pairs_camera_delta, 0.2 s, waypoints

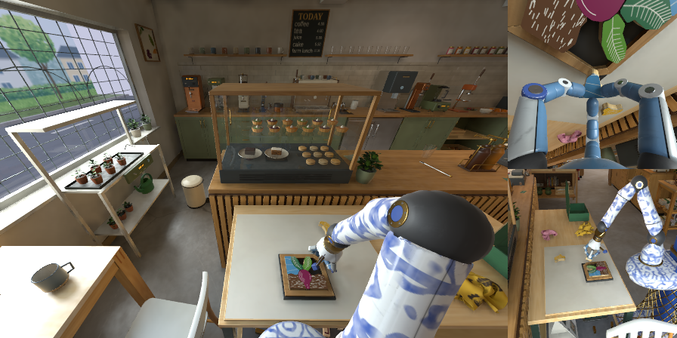R 297 371 718, 12 65 75, -20 -73 66, 20, tips 0 -20 133, 18 11 133, -10 6 132. Base. Camera 1581, 0 -85 -52

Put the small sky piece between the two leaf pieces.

position x=-24 y=-3 z=+6 rotation rx=-1.0 ry=-10.0 rz=-10.0 grip=-15 thumb thumb_x=+0 thumb_y=+9 thumb_z=-6 index index_x=-12 index_y=-9 index_z=-9 middle middle_x=+10 middle_y=-6 middle_z=-8 | base forward=+0 left=+0 turn_left=+0.0
